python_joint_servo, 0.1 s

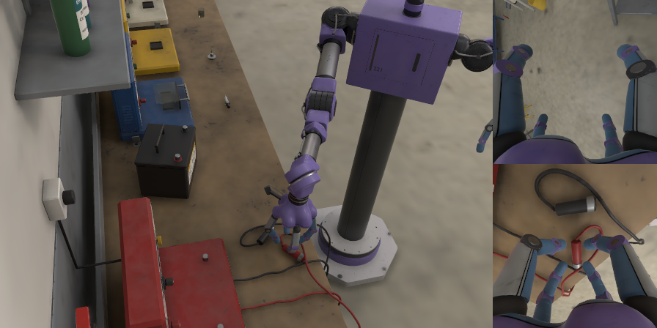R joints 65 -8 35 134 117 31, 807 -165 65, 9 -4 -100, -43 90 -7, 54, tips 0 -36 179, 37 0 179, 0 37 179, -37 0 179. L joints 25 115 135 -114 88 -69, 474 416 384, 55 20 -81, 10 -98 -18, 195, tips 0 110 179, 110 0 179, 0 -110 179, -110 0 179. Camera 1775 34 1355, -67 -24 -70, -37 93 3
right.servo_j([1.139, -0.144, 0.607, 2.346, 2.048, 0.543])
right.gripper.move(0.054)
right.move_thumb(0.000, -0.036, 0.179)
right.move_index(0.037, 0.000, 0.179)
right.move_middle(0.000, 0.037, 0.179)
right.move_ring(-0.037, 0.000, 0.179)
left.servo_j([0.428, 1.999, 2.355, -1.983, 1.541, -1.210])
left.gripper.move(0.195)
left.move_thumb(0.000, 0.110, 0.179)
left.move_index(0.110, 0.000, 0.179)
left.move_middle(0.000, -0.110, 0.179)
left.move_ring(-0.110, 0.000, 0.179)

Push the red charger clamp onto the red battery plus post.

right.servo_j([1.137, -0.144, 0.560, 2.388, 1.972, 0.562])
left.servo_j([0.429, 1.997, 2.355, -1.985, 1.544, -1.211])
